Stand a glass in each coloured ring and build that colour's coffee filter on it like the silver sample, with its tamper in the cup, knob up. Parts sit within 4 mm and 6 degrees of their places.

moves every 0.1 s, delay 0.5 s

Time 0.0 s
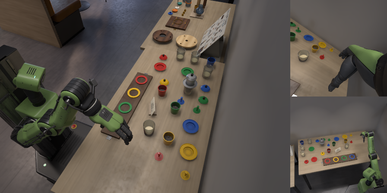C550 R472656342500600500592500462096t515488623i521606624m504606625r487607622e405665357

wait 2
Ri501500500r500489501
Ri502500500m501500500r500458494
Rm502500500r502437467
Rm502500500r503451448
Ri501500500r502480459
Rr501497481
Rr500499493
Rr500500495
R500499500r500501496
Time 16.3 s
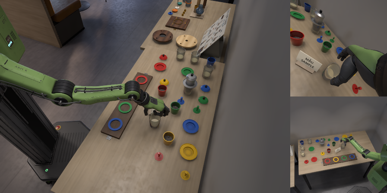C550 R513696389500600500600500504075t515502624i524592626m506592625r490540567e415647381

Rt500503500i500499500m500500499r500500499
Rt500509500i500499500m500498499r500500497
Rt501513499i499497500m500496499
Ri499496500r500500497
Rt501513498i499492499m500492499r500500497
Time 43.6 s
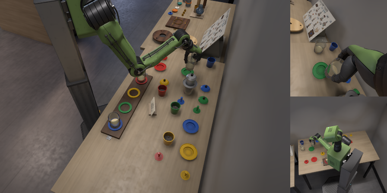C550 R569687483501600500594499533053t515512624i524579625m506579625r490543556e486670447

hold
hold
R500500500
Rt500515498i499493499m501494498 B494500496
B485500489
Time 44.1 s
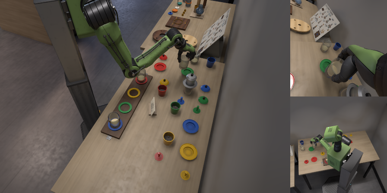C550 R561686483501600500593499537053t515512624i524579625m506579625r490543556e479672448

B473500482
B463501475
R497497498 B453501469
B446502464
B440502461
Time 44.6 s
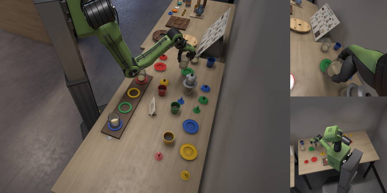C550 R560686483500600500593500537053t515512624i524579625m506580625r490543556e479672447

B437502458
B434503456
B433503454
B434503456
B438502460
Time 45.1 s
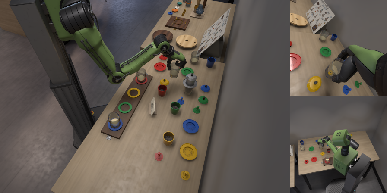C550 R541686462500600500596500527053t515512624i524580625m507580625r490543556e456672435

B443502462
B450502467
B459501472
B469501480
Rt502514499 B479501486
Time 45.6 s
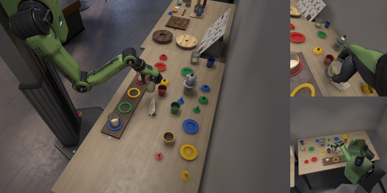C550 R503686432500600500599500511053t515512624i524580625m507580625r490543556e416672420

R503501501 B490501493
hold
hold
hold
hold
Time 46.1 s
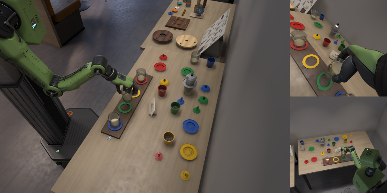C550 R474685416500600500600500499053t515512624i524580625m507580625r490543556e386672414

hold
R499499500
hold
hold
hold
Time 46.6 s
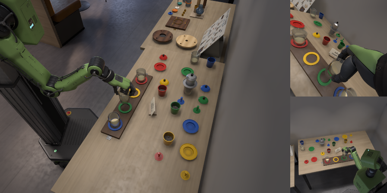C550 R472686415500600500600500498053t515512624i524579625m507580625r490543556e384672413

R499505500 B500500500
R499511501
R499517501
R499519501
R498517500
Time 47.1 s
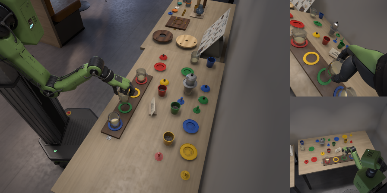C550 R472686414500600500600500498053t515512624i524579625m507580625r490543556e383672413

R498513500
R499507500
hold
hold
hold
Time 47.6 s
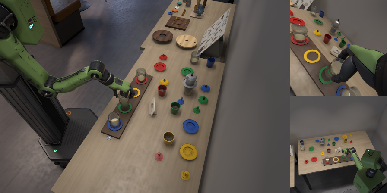C550 R471692415500600500600500498053t515512624i524579625m507580625r490543556e380673414

R500509500
R500519500
R500528500
R500532500
R499535500m500495500
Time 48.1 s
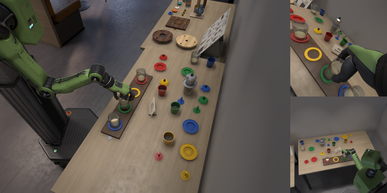C550 R471696415500600500600500498053t515512624i524579625m507580625r490543556e379673414

R499536500t500514499m499494500
R497540502
R496541505
R510487498499500498500t501513498i500492499m500496499 B500500500
R503501502500500500500t503516499i500493500
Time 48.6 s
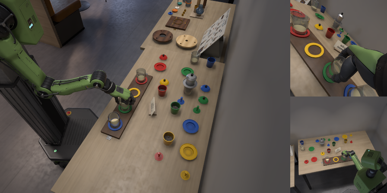C550 R472706414502600500600498498051t516511624i524577625m507577624r490543555e376674414

hold
R496508500500500501500
R496509497
R497508498
R497507498
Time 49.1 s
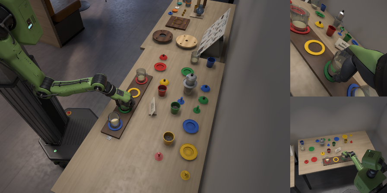C550 R473709414503600500600497498046t514514624i524577625m506574625r490543555e375674414

R497506497
R498505497
R498504497
R498503497
R498502497
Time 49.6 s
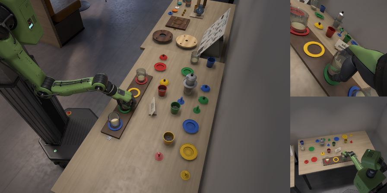C550 R473711415503600501600497498046t514515624i524578625m506574625r490543555e376674414

R499502498t500513498
R499500498
R499497498500500502500
R498496498
R498497498
R496499498
R495499498500501500500
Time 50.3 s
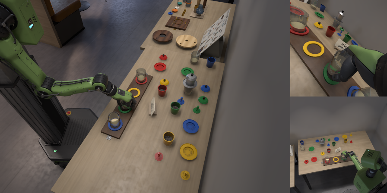C550 R473711415502600500600498498046t515515624i524578625m506574624r490543556e376674414

hold
Rt499514498
hold
R499499500
R499499500
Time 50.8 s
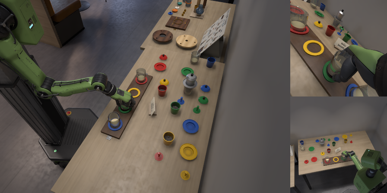C550 R472710414500600500600500497046t514515624i524577625m506574624r490543556e376674413

hold
R500501500
R500504501
R499506501
R499506501
hold
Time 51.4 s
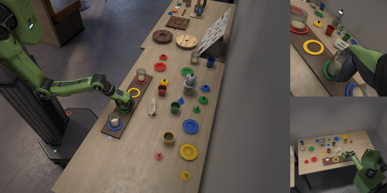C550 R471710413500600500600500497046t513515624i524577625m506574624r490543556e375674413

R500501500
hold
hold
Rt501513499
R500500501t500506500i499496500m500498500
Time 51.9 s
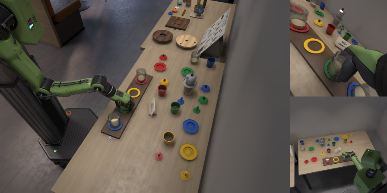C550 R471712413500600500600500497046t513515624i524577625m506574624r490543556e374674413

Rt500499500i500501500m500501500
Rt500499500i500502500m500502500
R500501500t500498500i500503500m500503500
Rt500497500i500503500m500504500
Rt501492500i500507500m500510500r500498502
Rt502486500i499514499m500516500r500499505
Rt502486500i499514499r500497507
Rt502490499i499511499r500499509
Rt501499500r500500508
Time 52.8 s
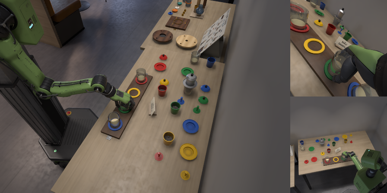C550 R471712414500600500600500497053t513511624i524582625m506576625r490543556e374674413

Rt500504500i500501500r500500507
Rt500504501i500499501r500501505
Ri500497501
Ri500496501r500500502
R500500500t500501500i500496500r500499501
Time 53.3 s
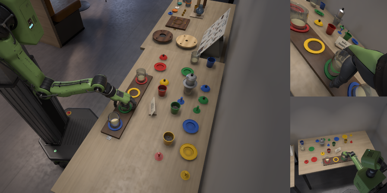C550 R471712414500600500600500497086t515495623i523599624m506593625r490540565e374674413

Rt500505501i500498501m500497501r500500497
Rt500511501i500497501m500495500r500500495
Rt500513501i500495501m500494500
R500496500t500508501r500500497
R500489500t500503500r500500497
R500483500t500499500i500499500r500500497
